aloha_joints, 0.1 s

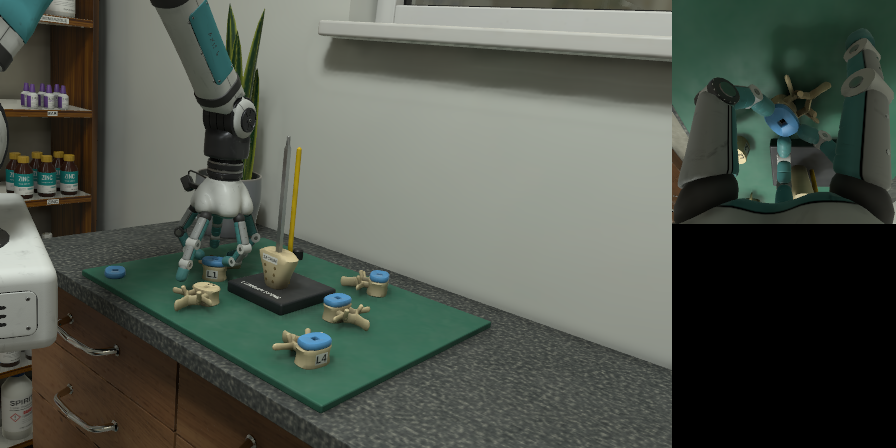R joints -34 30 109 2 41 68, 473 290 44, -2 2 -100, 81 -58 -3, 38, tips 0 -30 133, 96 -31 142, 15 20 132, -15 21 132, -95 -31 142. Torso joints 728. Base. Camera 87 -687 391, 52 82 -24, 85 -51 10
[-0.597, 0.529, 1.908, 0.044, 0.707, 1.188, 0.24, 0.000, -0.030, 0.133, 0.096, -0.031, 0.142, 0.015, 0.020, 0.132, -0.015, 0.021, 0.132, -0.095, -0.031, 0.142, 0.728, 0.000, 0.000, 0.000]

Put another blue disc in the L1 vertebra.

[-0.598, 0.528, 1.909, 0.043, 0.707, 1.189, 0.14, 0.000, -0.028, 0.132, 0.096, -0.031, 0.142, 0.015, 0.018, 0.131, -0.014, 0.019, 0.130, -0.095, -0.030, 0.143, 0.728, 0.000, 0.000, 0.000]
